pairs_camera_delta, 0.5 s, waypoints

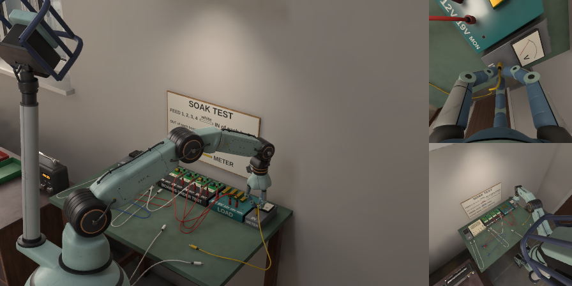R 174 246 1827, -2 89 45, 100 6 -7, 11, tips 0 -13 147, 12 7 147, -12 7 147. Base. Camera 1131, 3 -89 -45

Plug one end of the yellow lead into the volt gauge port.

position x=+0 y=+5 z=+3 grip=+1 thumb thumb_x=+0 thumb_y=+0 thumb_z=+0 index index_x=+0 index_y=+0 index_z=+0 middle middle_x=+0 middle_y=+0 middle_z=+0 | base forward=+0 left=+0 turn_left=+0.0
